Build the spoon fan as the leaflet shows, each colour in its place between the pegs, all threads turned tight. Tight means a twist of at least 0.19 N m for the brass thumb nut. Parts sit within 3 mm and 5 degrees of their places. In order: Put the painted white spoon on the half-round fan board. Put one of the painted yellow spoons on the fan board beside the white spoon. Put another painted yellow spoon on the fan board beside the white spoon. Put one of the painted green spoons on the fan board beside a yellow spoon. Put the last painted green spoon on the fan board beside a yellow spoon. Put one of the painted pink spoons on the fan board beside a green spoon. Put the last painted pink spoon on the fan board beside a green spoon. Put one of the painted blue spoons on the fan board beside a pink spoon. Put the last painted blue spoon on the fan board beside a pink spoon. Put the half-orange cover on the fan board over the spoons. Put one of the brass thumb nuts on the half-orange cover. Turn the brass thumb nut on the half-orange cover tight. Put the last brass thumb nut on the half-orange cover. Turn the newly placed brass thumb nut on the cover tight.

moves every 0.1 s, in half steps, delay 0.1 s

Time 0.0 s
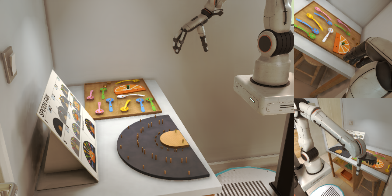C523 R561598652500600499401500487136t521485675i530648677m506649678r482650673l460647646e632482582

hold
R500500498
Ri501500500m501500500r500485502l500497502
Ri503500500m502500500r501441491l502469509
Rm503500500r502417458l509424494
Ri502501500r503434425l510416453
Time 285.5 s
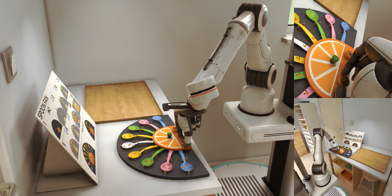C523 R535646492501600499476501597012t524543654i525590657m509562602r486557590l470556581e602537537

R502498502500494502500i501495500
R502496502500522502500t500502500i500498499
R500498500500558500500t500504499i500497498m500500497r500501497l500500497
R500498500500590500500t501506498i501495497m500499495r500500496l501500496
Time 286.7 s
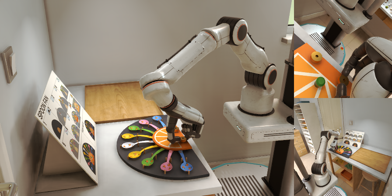C523 R536645490499600502594500535007t524545654i526585656m509561593r486558583l470558575e582550537

R500500500496502501500t500501500i500499500m500500501r500500501l500500501
R502500502496470501500t499500500i500501500m500500503r500499502
R502500504498432500500t500498500i500501500
R503500506500404500500t500498500i500502500m500500501
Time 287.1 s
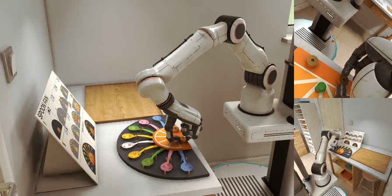C523 R536645490500600500595500530008t525545654i525587657m509561593r486558583l469558575e581550538

R502498504502392500500t500497500i500502500
R501496504502390502500
R501498504504390501500
R501496504504394501500t500501500i499502500m500500505r500500504l500499502
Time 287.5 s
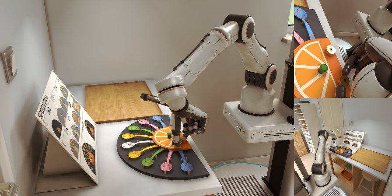C523 R536646491500600498548501587013t525542654i525589657m509561594r486557583l469558575e590547533

R501496504502392502500m500500508r500500506
R502494504502400502500m499500508r500499505l501497505
R504496501502438502500r500500503
R502496502500478502500r500500503l501499504
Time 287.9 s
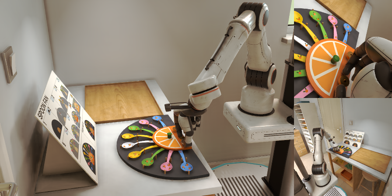C523 R535646492501600499472501596013t525542654i525591657m509561602r486557589l469556578e603537538

R500498502500496502500m500501501
Rm500501502r499500503l500500502
Rt500502501i501496500l500501503
Rt500504501i501494500r500500502
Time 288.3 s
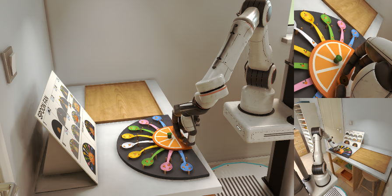C523 R535646492500600499463500593013t525542654i524592657m509562604r486557592l470555582e605535539

R501500504t500504500m500500501
Rt500499500i500494500
Rt500500499i500498499
Rt500503498i500497498m500500498r500501498l501500498
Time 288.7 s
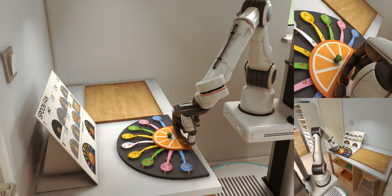C523 R535646492500600500463500593009t525544655i525586657m509562605r486557594l470556585e605535539

Rt501507497i501496497m500500495r500500496l501500496
Rr500500496
R502498502500508500500t500507498i501495498m500500495r500500496l501501496
R502498502500546500500m500500496r500500496l501501496
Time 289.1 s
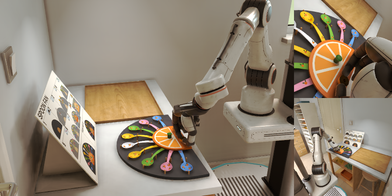C523 R535646492500600500463500593008t525544654i526585656m509562601r486557590l470556581e605535539

R500498502500586500500m500500496r500500496
R500500500500604500500m500500496r500501496l500501497
R502500500498608500500m500500496r499501496l500501497
R502500500498608498500m500500496r499501496l500501497
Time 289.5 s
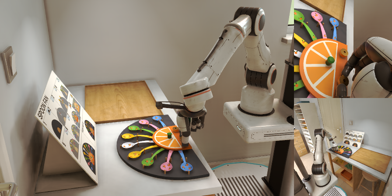C523 R536646492499600501515500599008t523544654i526585656m509562595r486557585l470557577e596543533

R500500500496608499500t502506498m500501496r499501497l500501497
R500500500496608499500
R500500500496602499500m500502498r500502498l500501498
R500500500496578499500
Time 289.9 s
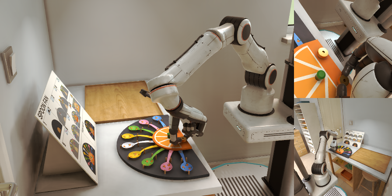C523 R536646491499600501583500556008t524545654i526585656m509563590r486558581l469559573e584550534

R500498500496548499500t501504499i500496499
R500498502496514501500t500502500i500499500m500499500r500499501l500500501
R501500504496482501500t500499500i500501500m500499501
R502500504498440500500i500501500
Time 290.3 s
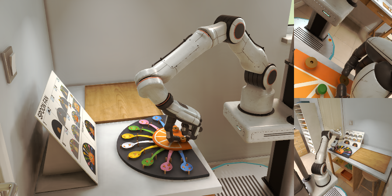C523 R536646490500600501598500521009t524545654i525586657m509564589r486559580l469559572e581549539

R502500504500408500500t500498500i500501500
R502498502502396500500t500497500i500502500
R502498504502392502500
R502498504504392501500i500502500m500500501r500500501l501499501
